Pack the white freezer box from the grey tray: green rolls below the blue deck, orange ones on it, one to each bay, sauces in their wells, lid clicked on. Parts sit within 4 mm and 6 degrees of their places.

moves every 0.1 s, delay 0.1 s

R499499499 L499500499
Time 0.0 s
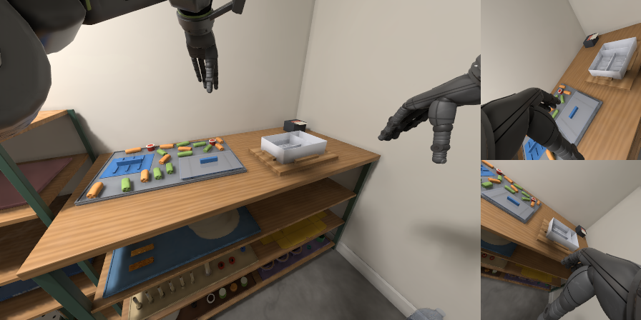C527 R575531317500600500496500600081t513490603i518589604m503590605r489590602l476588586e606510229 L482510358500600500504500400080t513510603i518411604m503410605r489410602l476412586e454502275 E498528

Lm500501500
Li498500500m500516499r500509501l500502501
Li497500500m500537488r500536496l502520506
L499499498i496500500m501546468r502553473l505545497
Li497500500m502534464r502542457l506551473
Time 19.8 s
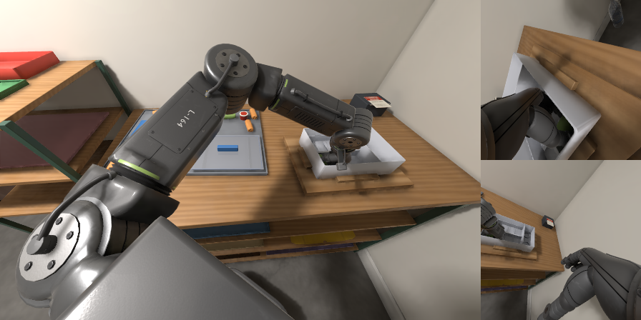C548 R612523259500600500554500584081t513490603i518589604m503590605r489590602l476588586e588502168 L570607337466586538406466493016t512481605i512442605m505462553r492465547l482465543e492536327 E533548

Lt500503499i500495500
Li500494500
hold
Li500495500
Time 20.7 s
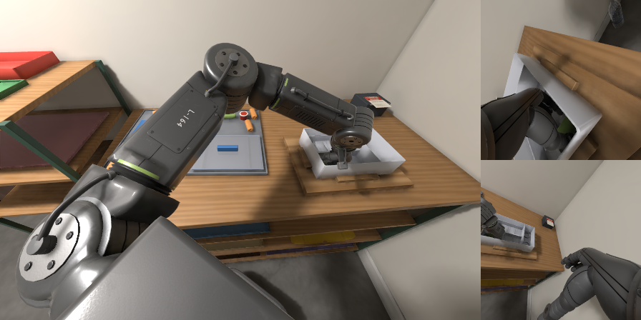C548 R612523259500600500554500584081t513490603i518589604m503590605r489590602l476588586e588502168 L570605337466586538406466493022t512484604i513435605m505462553r492465547l482465543e492535327 E533548

L496459500499495499500t501490499i500510499m500501505r500500504l500501504
L492455504498490498500t500501500i499502500m500500502r500500502l500500502e490479497
L478459511496485496500t500504500i500499500e478478502
L464466520496480495500
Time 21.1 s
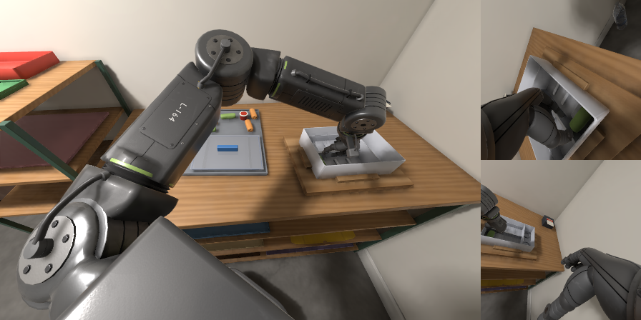C548 R612523259500600500554500584081t513490603i518589604m503590605r489590602l476588586e588502168 L569593338465587535406467489013t513478604i513441605m505464561r492466554l482467549e490530326 E533548

L450479528496478494500i500499500m500500501
L441489532496477494500
L436496534496476493500e441497513
L434498535496476493500e439498509
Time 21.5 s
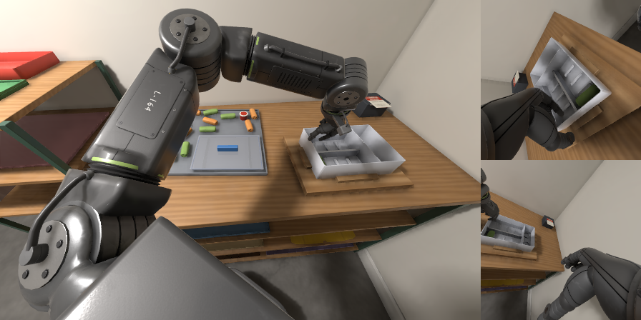C548 R612523259500600500554500584081t513490603i518589604m503590605r489590602l476588586e588502168 L556585345465591523409472469019t513483604i513439605m505464562r492467555l482467550e476525330 E533548

L434500535497476493500
L434500535497476493500
L434500535498476493500
L434500535498477493500e443511497
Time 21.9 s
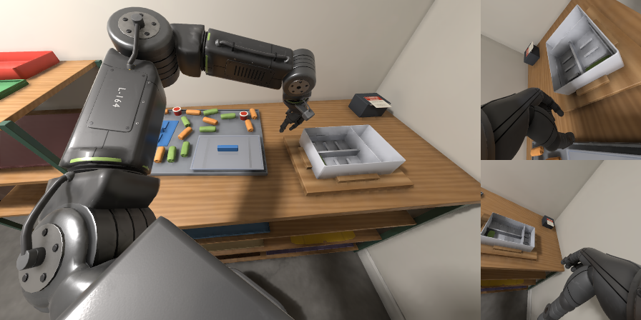C548 R612523259500600500554500584081t513490603i518589604m503590605r489590602l476588586e588503168 L535585356468594510419478446019t513483604i513439605m505464562r492467555l482467550e455525332 E533548

L434500534499477493500e445512494
L434500534499476493500e447513491
L434500534500476493500e450515489
L434500534501476493500e452517487
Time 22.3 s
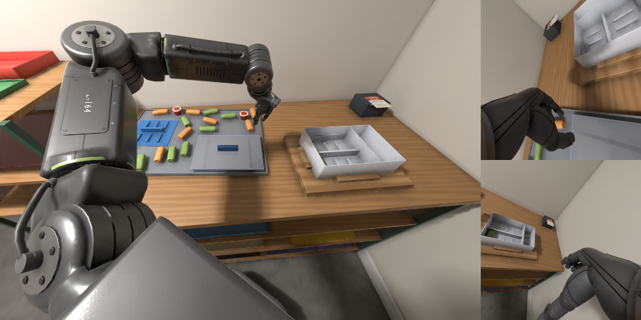C548 R613523259500600500554500584081t513490603i518589604m503590605r489590602l476588586e588502168 L513585368475597501434484427019t513483604i513439605m505464562r492467555l482467550e436529330 E533548

L434501534502477493500e456519486
L434503533502477493500e459520485
L435509533502477493500e464521485
L436515532502477494500e468524486
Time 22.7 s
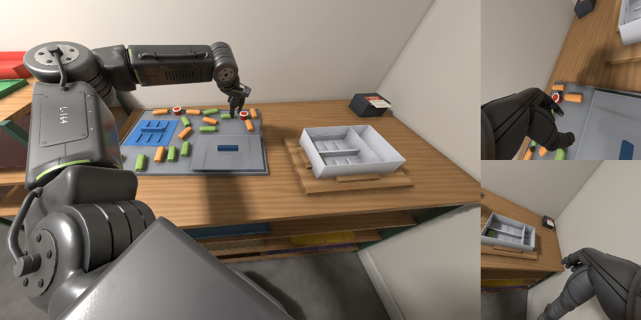C548 R613523259500600500554500584081t513490603i518589604m503590605r489590602l476588586e588502168 L492585379485599496455490411019t513483604i513439605m505464562r492467555l482467550e420535326 E533548

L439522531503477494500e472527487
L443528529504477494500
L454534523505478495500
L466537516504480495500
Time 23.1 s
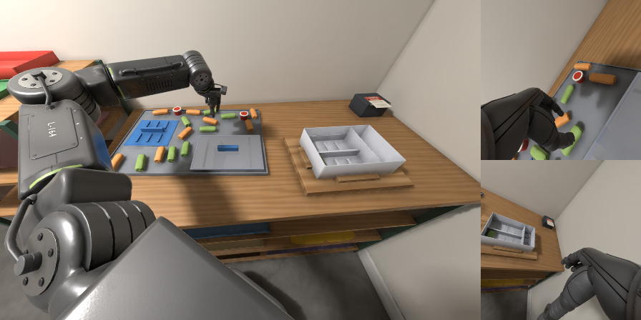C548 R613523259500600500554500584081t513490603i518589604m503590605r489590602l476588586e588502168 L472591390494600496479494402019t513483604i513439605m505464562r492467555l482467550e411544321 E533548

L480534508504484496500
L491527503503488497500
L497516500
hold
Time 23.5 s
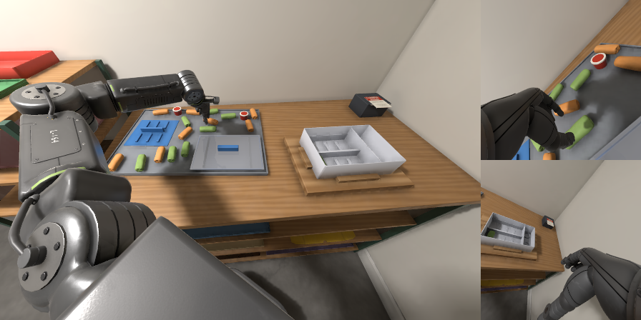C548 R613523259500600500554500584081t513490603i518589604m503590605r489590602l476588586e588502168 L464603394500600499499499400019t513483604i513439605m505464562r492467555l482467550e408548320 E533548

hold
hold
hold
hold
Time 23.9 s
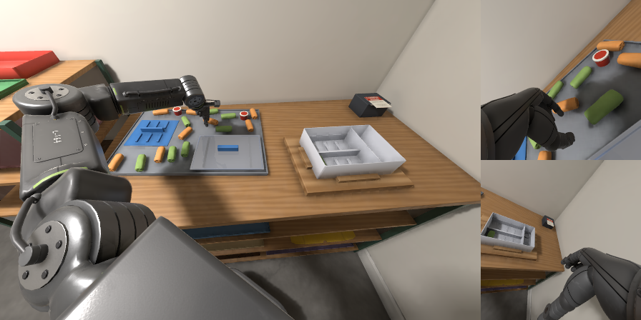C548 R613523259500600500554500584081t513490603i518589604m503590605r489590602l476588586e588502168 L463605394500600500502500400019t513483604i513439605m505464562r492467555l482467550e408549320 E533548

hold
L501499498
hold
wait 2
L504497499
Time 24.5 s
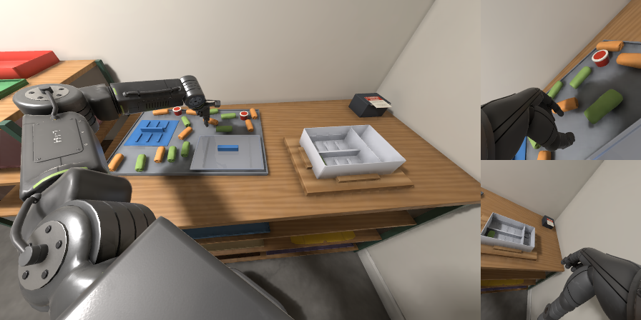C548 R613523259500600500554500584081t513490603i518589604m503590605r489590602l476588586e588502168 L464605394500600500502500400019t513483604i513439605m505464562r492467555l482467550e408549320 E533548

L510496499
L525497499
L539500499
L544501498
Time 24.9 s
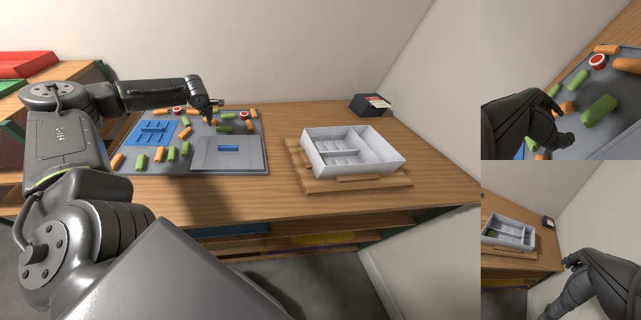C548 R613523259500600500554500584081t513490603i518589604m503590605r489590602l476588586e588502169 L469604394500600500502500400019t513483604i513439605m505464562r492467555l482467550e410548322 E533548

L539501498
L526500498
hold
hold
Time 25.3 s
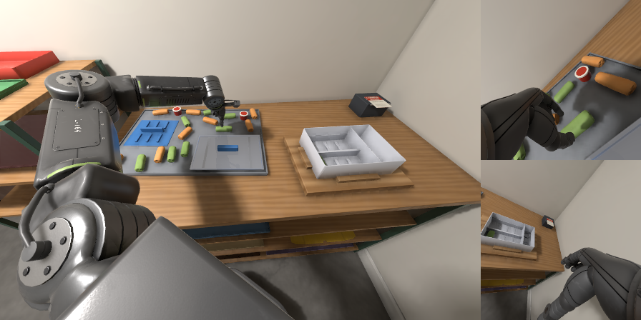C548 R613523259500600500554500584081t513490603i518589604m503590605r489590602l476588586e588502168 L480605394500600500502500400019t513483604i513439605m505464562r492467555l482467550e419545327 E533548

hold
hold
hold
L500507500t500502500i500497500
L500515501501499500500
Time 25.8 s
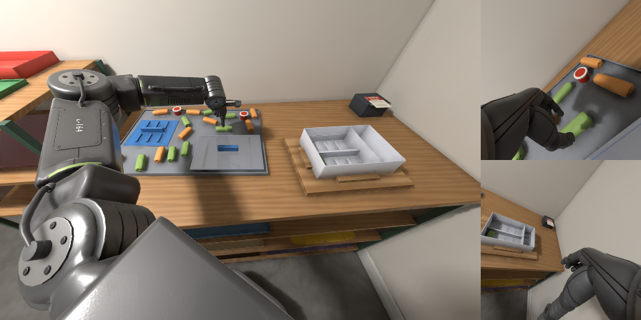C548 R613523259500600500554500584081t513490603i518589604m503590605r489590602l476588586e588502168 L481605394500600500502500400019t513483604i513438605m505464562r492467555l482467550e420545328 E533548

L499521501t500502500i500498500
L499521500
L500515499500500500500
L500507499
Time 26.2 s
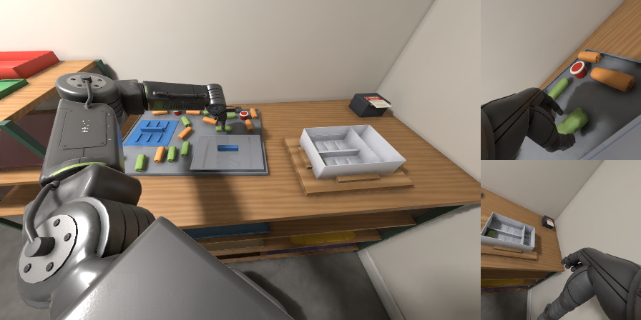C548 R613523259500600500554500584081t513490603i518589604m503590605r489590602l476588586e588502168 L481611394500600500503500400023t512485604i513436605m505464562r492467555l482467550e421547328 E533548

hold
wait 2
Lt500494500i500506500
Lt500489500i500511500
Lt500488500i500512500
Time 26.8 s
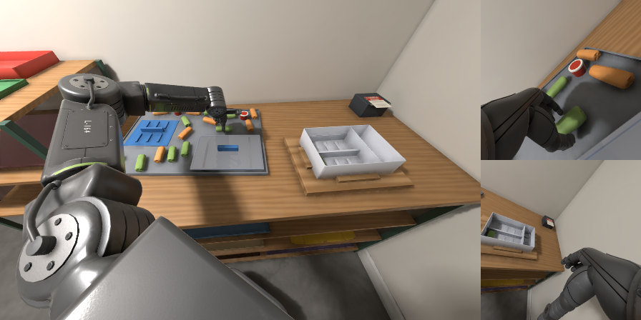C548 R613523259500600500554500584081t513490603i518589604m503590605r489590602l476588586e588502168 L481613394500600500502500400021t513484604i513437605m505464562r492467555l482467550e421548329 E533548

Lt500499500i500502500
Lt501495499i501506498m500500499r499499499l500500499
Lt501490497i502511496m500500497r500500497l500500498
L500493499500501500500t501489497
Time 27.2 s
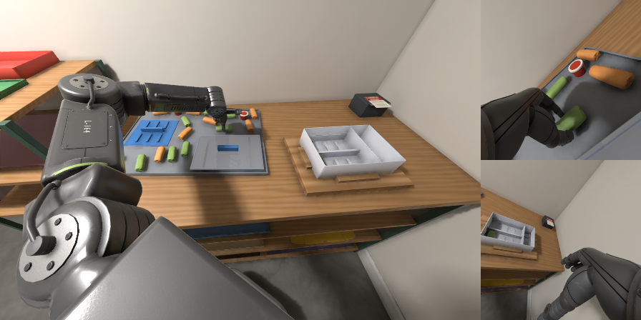C548 R613523259500600500554500584081t513490603i518589604m503590605r489590602l476588586e588502168 L481613395500600500502500400014t512480605i513442606m505464562r492466555l482467550e421548329 E533548

L501480499501503500500t501486497i501512497m500500497r500500498l501500498
L507466496502508500500m500500497r500500498l501500498
L517455490504514500500t501487497r500500498
L530453484505518500500i502513497m500500497r500500498l500500498
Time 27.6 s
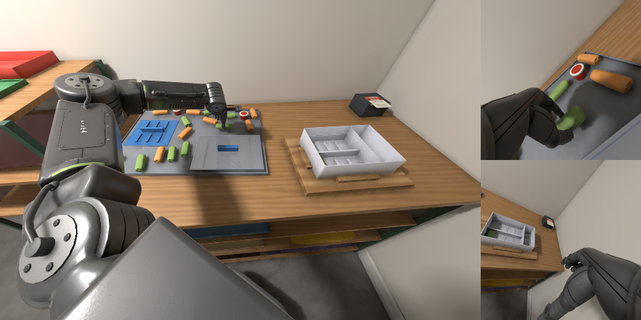C548 R613523259500600500554500584081t513490603i518589604m503590605r489590602l476588586e588502168 L481608394500600501499501400013t513478605i512443605m505464558r492466552l483467547e420547328 E533548

L543456478505520499500
L552462475505521499500m500500498r500500498l500500498e515483505
L557468472505521499500m500500498
L559472471505521498500
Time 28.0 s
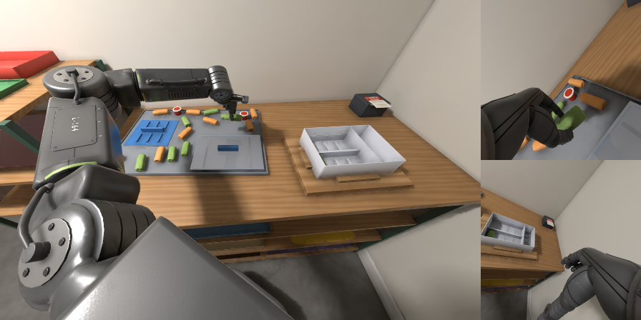C548 R613523259500600500554500584081t513490603i518589604m503590605r489590602l476588586e588502168 L494593389501600506478507403012t513478605i512443605m505464555r492467550l482467545e421543328 E533548

L561477470505521498500m500499498r499499499l500499499
L562483469504521497500
L563489469504522497500e532491510
L563494469504522496500e533491509
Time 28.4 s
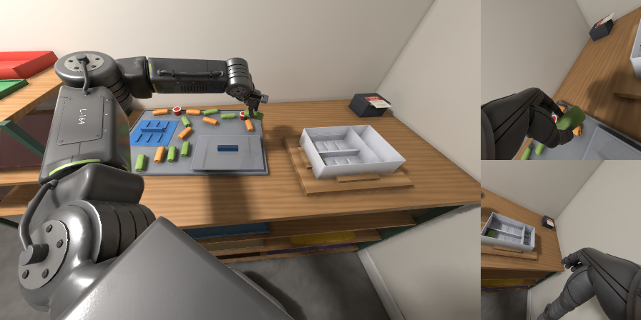C548 R613523259500600500554500584081t513490603i518589604m503590605r489590602l476588586e588502168 L514585379505599512455513412013t513478605i512443605m505463553r492466548l482466544e429538331 E533548

L563497469504522496500r500499499l500499499
L563499469504521496500
L563499469504521496500
L563500469503521495500e542499506
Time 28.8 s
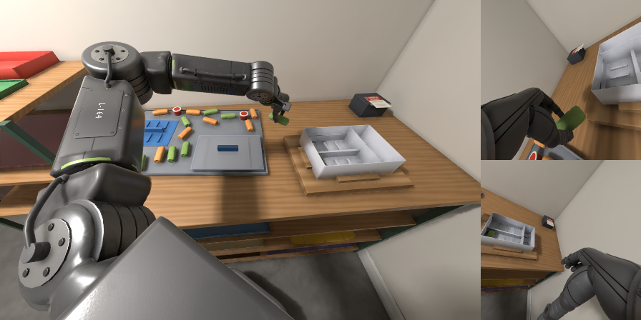C548 R613523259500600500554500584081t513490603i518589604m503590605r489590602l476588586e588502168 L536584369512598514435518426013t513478605i512443605m505463553r491465547l482465543e441536334 E533548

L564500469503520495500e544499504
L563500470503520495500e546502503
L563500470503520495500t500488497r500499500e547504501
L563499470503520494500e548506499
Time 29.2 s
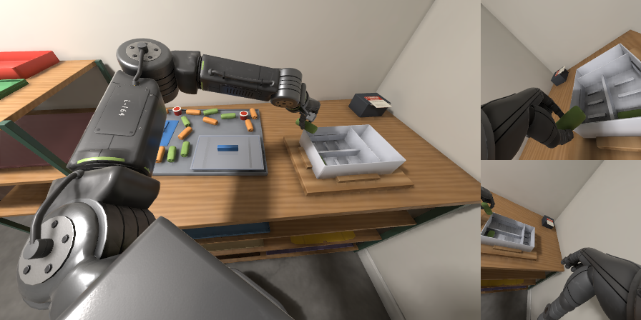C548 R612523259500600500554500584081t513490603i518589604m503590605r489590602l476588586e588502168 L557584359519597514421524444013t513478605i512443605m505463553r491465547l482465543e455535336 E533548

L563500470502519494500e550507496
L563500470502519494500e551507493
L563500470501519494500
L559502472502519494500
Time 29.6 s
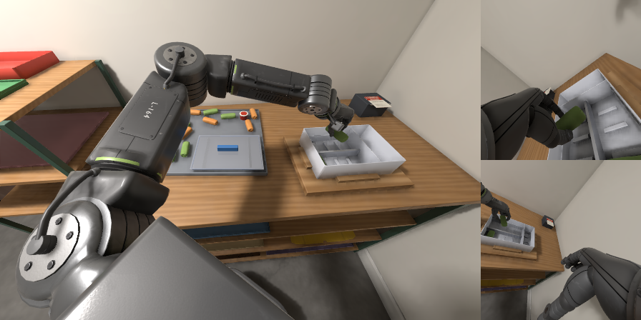C548 R612523259500600500554500584081t513490603i518589604m503590605r489590602l476588586e588502168 L579584349527596511412529464013t512478605i512443606m505463553r492464547l482465543e472537334 E533548

L552507476501520494500
L538512483501518494500
L522514491501515495500
L509513497501510496500
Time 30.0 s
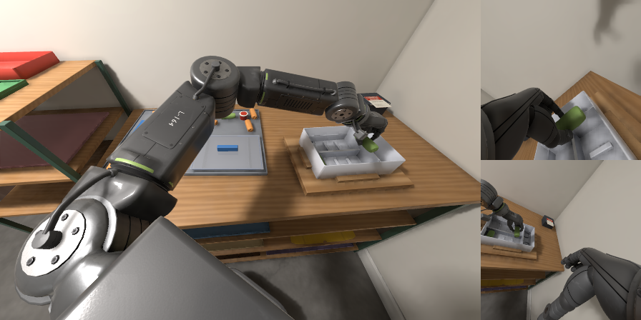C548 R612523259500600500554500584081t513490603i518589604m503590605r489590602l476588586e587502168 L597586341534594505407534485013t512478605i512443606m505463553r492464547l482465543e486542331 E533548

hold
L499503500
hold
hold
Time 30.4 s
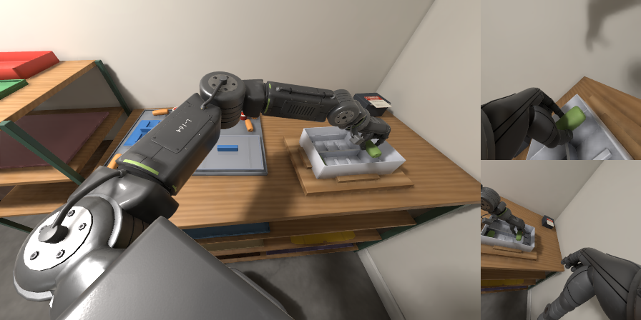C548 R612523259500600500554500584081t513490603i518589604m503590605r489590602l476588586e588502168 L600589340537593503407537493013t512478605i512443606m505463553r492464547l482465543e488548331 E533548

hold
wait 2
L497499500
hold
L497499500
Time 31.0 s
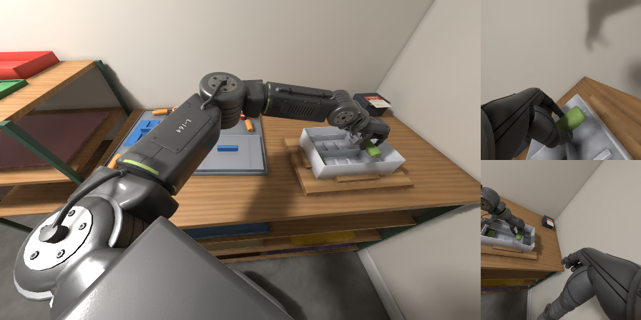C548 R612523259500600500554500584081t513490603i518589604m503590605r489590602l476588586e588502168 L600589340537593503407537493013t512478605i512443606m505463553r492464547l482465543e488548331 E533548

hold
hold
hold
L499508499500501500500
L500517498500502500500
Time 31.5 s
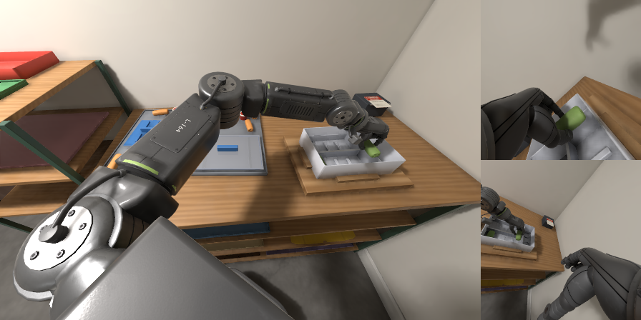C548 R612523259500600500554500584081t513490603i518589604m503590605r489590602l476588586e588502168 L599589340537593503407537493013t512478605i512443606m505463553r492464547l482465543e488548332 E533548

L500527498e505515499
L500532499
L500533500
L499532499
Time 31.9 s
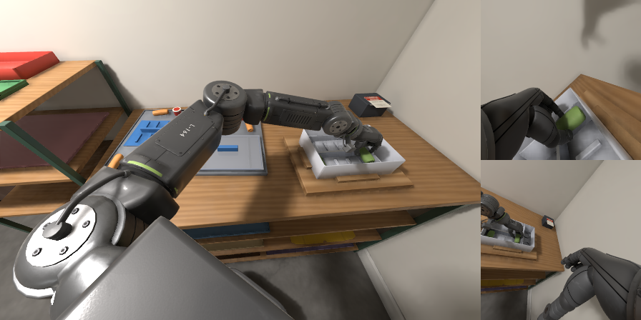C548 R612524259500600500554500584081t513490603i518589604m503590605r489590602l476588586e588503168 L600599340537593502407537495013t512478605i512443606m505463553r492464547l482465543e489553331 E533548

L499525499
L499517499
L499509499
hold
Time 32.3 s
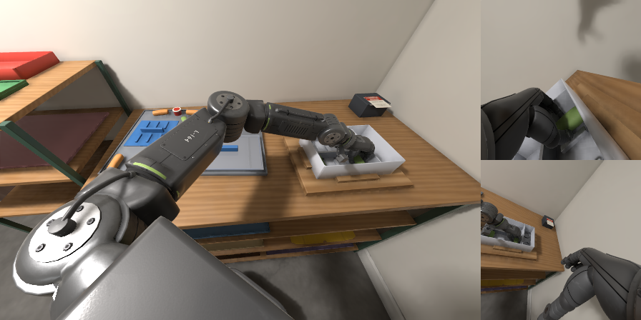C548 R612524259500600500554500584081t513490603i518589604m503590605r489590602l476588586e588503168 L600607340537593502407537495013t512478605i512443606m505463553r492464547l482465543e490558331 E533548

hold
hold
L499500500
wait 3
Lt501490497i502512497
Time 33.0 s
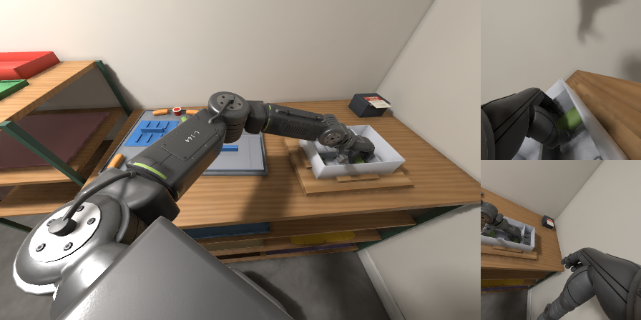C548 R613524259500600500554500584081t513490603i518589604m503590605r489590602l476588586e588503168 L600607340537593502407537495013t512478604i512442606m505463553r492464547l482465543e490558331 E533548

Lt501496499i501505499
Lt500501500i500499500
hold
Lt500502500i500499500
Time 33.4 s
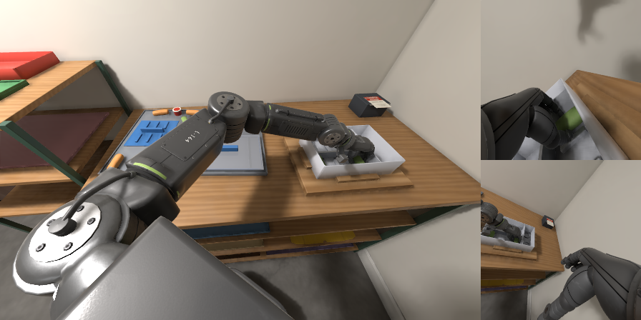C548 R612524259500600500554500584081t513490603i518589604m503590605r489590602l476588586e588503168 L600607340537593502407537495014t512478604i512440606m505463553r492464547l482465543e490558331 E533548

Lt500503500i500499500
Lt500505500i500497499
Lt500506501i500497500
Lt500507501i500498500
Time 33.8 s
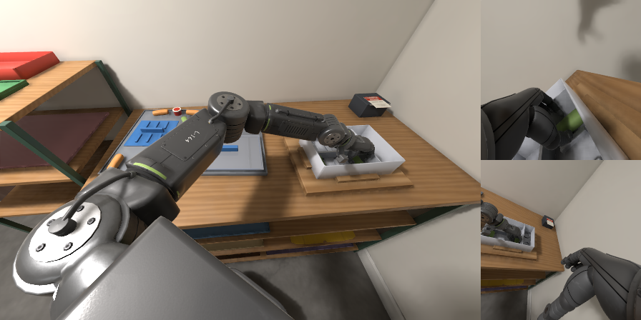C548 R612524259500600500554500584081t513490603i518589604m503590605r489590602l476588586e588503168 L600607340537593502407537495016t512479604i512438605m505463553r492464547l482465543e490558331 E533548

L498495499
L497490499t500507501
L497480499t500507501
L497470499t500501500i500501500m500501503r500500501l500501502
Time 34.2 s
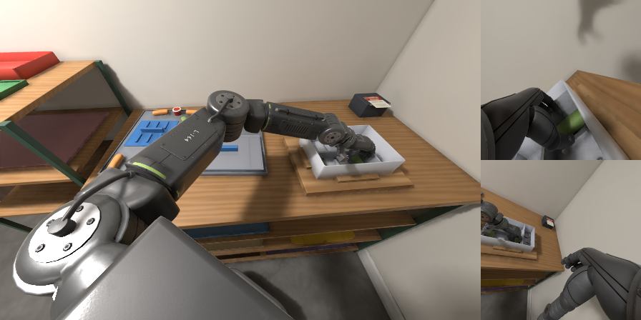C548 R612524259500600500554500584081t513490603i518589604m503590605r489590602l476588586e588502168 L600605340537593502407537495023t512485605i512436606m505463553r492464547l482465543e490558331 E533548

L495459499500501500500t500498500m500501506r500503503l501502503
L490451500501502501500i500502500m500501506r500502505l500502505
L474455500501503502500t500498500m500500505r500501503e476474508
L456464501501504503500m500500504r500500502l500500503e459475512
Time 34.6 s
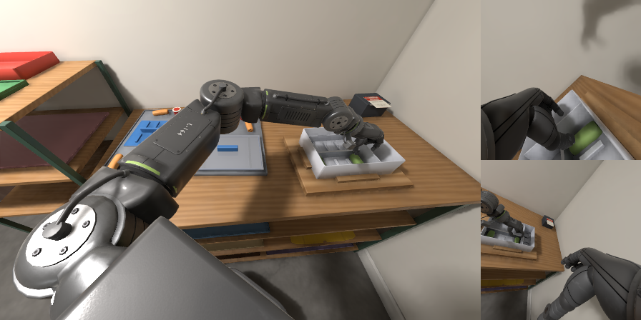C548 R612524259500600500554500584081t513490603i518589604m503590605r489590602l476588586e588503168 L598592340537593502407537496021t512484605i512438606m505464559r492467551l482467547e487552332 E533548

L440478502501504504500m500500502r500500502
L432489502501504504500m500500502
L429496501501504504500r500500502l501500501
L428499501501504504500r500500502
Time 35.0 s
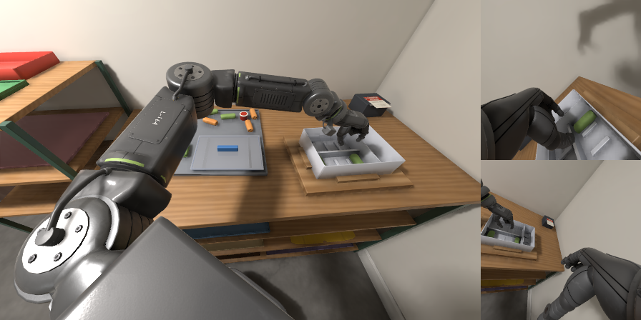C548 R612524259500600500554500584081t513490603i518589604m503590605r489590602l476588586e588503168 L580585341533594503406533500020t512484605i512438606m505464562r492466554l482467549e472545336 E533548

L428500501501504505500e435500501
L428500501500503505500e435500496
L428500501500503505500
L428500500500502504500
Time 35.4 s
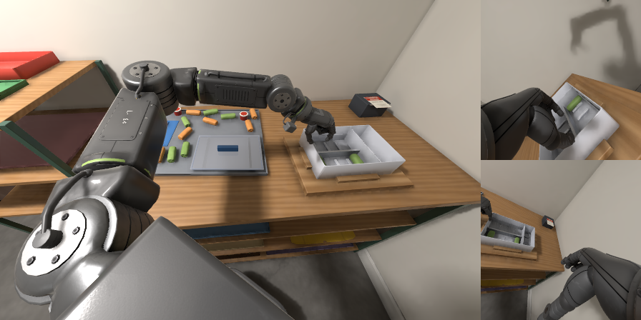C548 R612523259500600500554500584081t513490603i518589604m503590605r489590602l476588586e588502168 L556584341529596503404529504020t512484605i512438606m505464562r492467555l482467550e450544337 E533548

L428500501501502504500
L429501501501502505500
L429501501501501505500e441508475
L429501501501501505500e443508471
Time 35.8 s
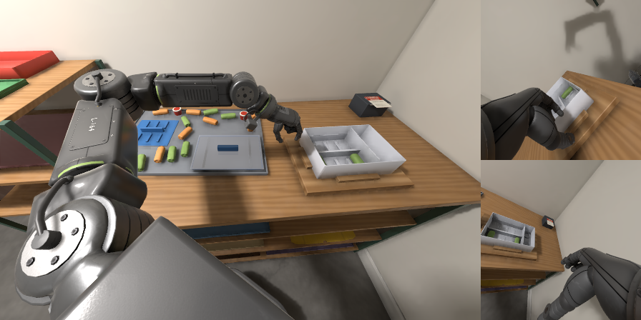C548 R613523259500600500554500584081t513490603i518589604m503590605r489590602l476588586e588502168 L533584342526597504403525506020t512484605i512438606m505464562r492467555l482467550e429547332 E533548

L429500501501500505500
L429500501501500504500
L429500501501499504500
L429501501501498505500
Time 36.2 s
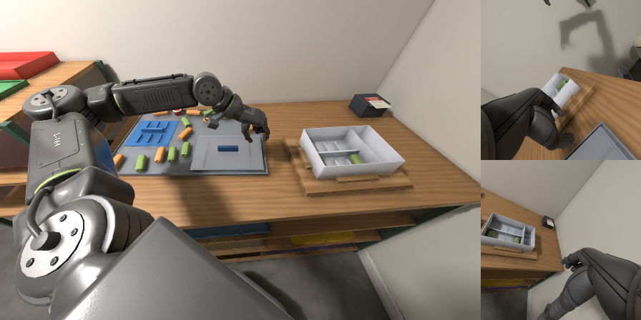C548 R613524259500600500554500584081t513490603i518589604m503590605r489590602l476588586e588503168 L509585343522597506402521506020t512484605i512438606m505464562r492467555l482467550e410551322 E533548

L429500501501498505500
L429500501501497505500
L429500501501497504500e469517452
L429501501500496505500
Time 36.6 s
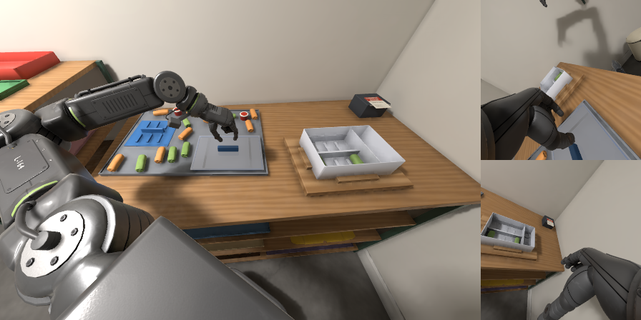C548 R613524259500600500554500584081t513490603i518589604m503590605r489590602l476588586e588503168 L486585343517598508402517504020t512484605i512438606m505464562r492467555l482467550e395555307 E533548

L429500500500496504500
L429500501500495505500
L429500501501494505500
L429500501501494505500e486503458
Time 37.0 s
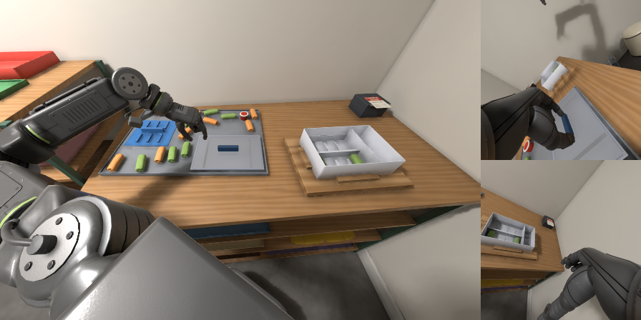C548 R613523259500600500554500584081t513490603i518589604m503590605r489590602l476588586e589502169 L463585344513599510401513499020t512484605i512438606m505464562r492467555l482467550e386561291 E533548

L429501500501494505500e488492459
L429502501500493505500e489481460
Re500500500 L430506501501493505500e492474463
L430511501501492505500e495470466
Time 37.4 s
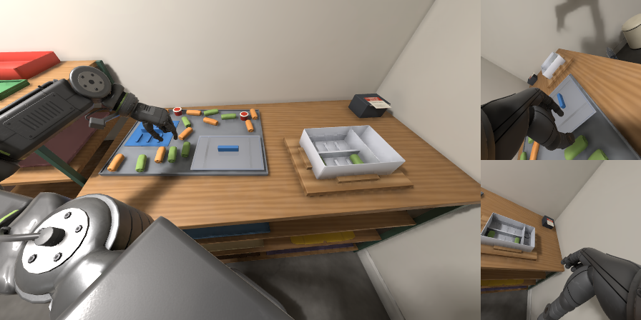C548 R613524259500600500554500584081t513490603i518589604m503590605r489590602l476588586e589502169 L439586345508599512401509492020t512484605i512438606m505464562r492467555l482467550e382560277 E533548

L432518501501492505500e497473471
L435524501501492505500e499480479
L446533501501492505500e499492484
L459540500500492505500
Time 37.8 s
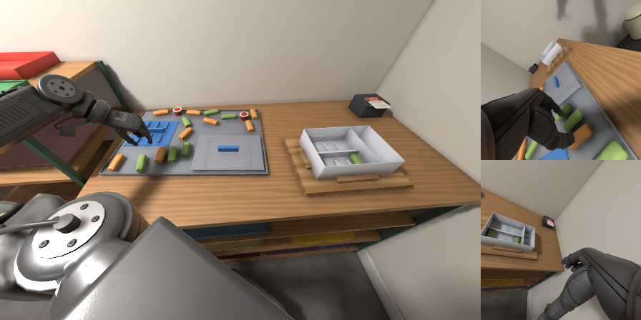C548 R613524259500600500554500584081t513490603i518589604m503590605r489590602l476588586e589502169 L417592346502599513402504483020t512484605i512438606m505464562r492467555l482467550e381552267 E533548

L475538500500493504500
L487531499500495503500
L496519500
hold
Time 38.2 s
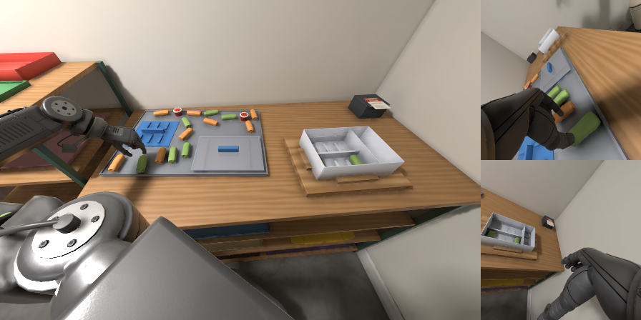C548 R613525259500600500554500584081t513490603i518589604m503590605r489590602l476588586e589503168 L409605346498599513403501476020t512484605i512438606m505464562r492467555l482467550e381553264 E533548

hold
L500500499
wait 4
L502499499
hold
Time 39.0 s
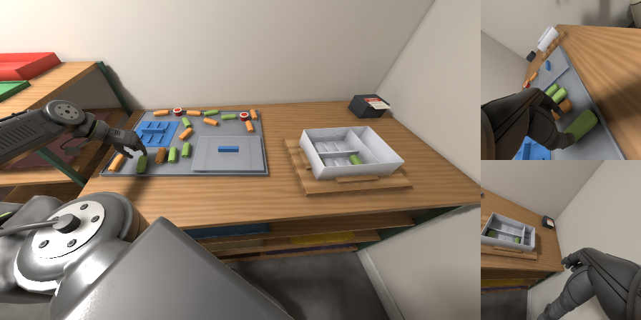C548 R613525259500600500554500584081t513490603i518589604m503590605r489590602l476588586e589503169 L409606346497599513403500476020t512484605i512438606m505464562r492467555l482467550e381553264 E533548

L502500499
hold
hold
hold
L499507497500501501500i500499500
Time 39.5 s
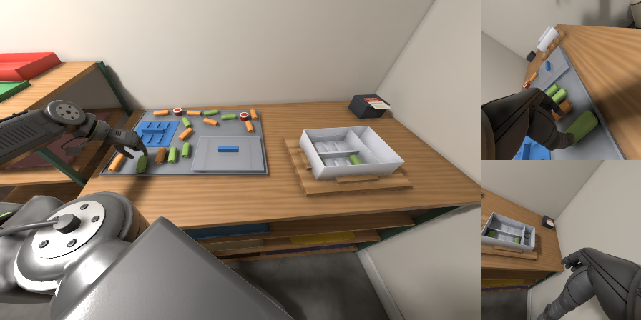C548 R613525259500600500554500584081t513490603i518589604m503590605r489590602l476588586e589503169 L409606346497599513403500476020t512484605i512438606m505464562r492467555l482467550e381553264 E533548

L497515495t500502500i500498500
L497520495
L498520497501501500500t501502500
L500515498
